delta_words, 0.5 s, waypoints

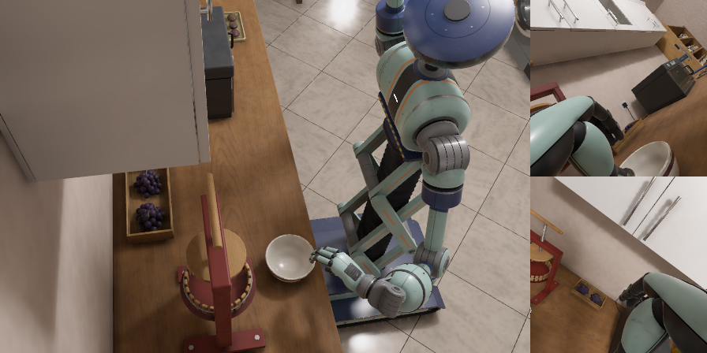R 242 716 1060, 0 100 0, -99 0 -17, 96, tips 15 -12 123, 21 106 124, 4 106 125, -13 107 122. L 220 1322 661, -52 74 42, 57 67 -47, 40, tips 15 -19 125, 21 -74 126, 4 -74 126, -12 -76 122. Camera 1450, 4 81 58, 100 -4 0

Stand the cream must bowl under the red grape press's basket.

R right 0 L left 10 down 40 tipaway 0 close 16t501491499i500506499m500504499r500504500
